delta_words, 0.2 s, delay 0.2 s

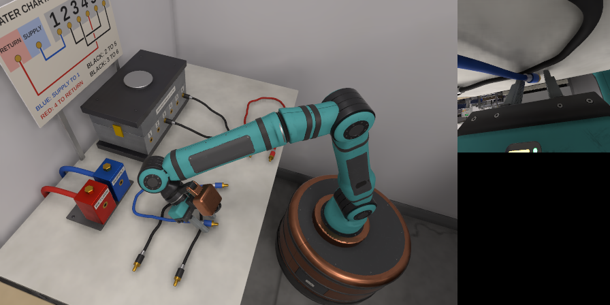R -13 806 407, 67 68 -28, 38 0 92, 40. Camera 821, 5 76 65, 100 -6 0

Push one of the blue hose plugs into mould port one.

R right 0 tipaway 0 close 40
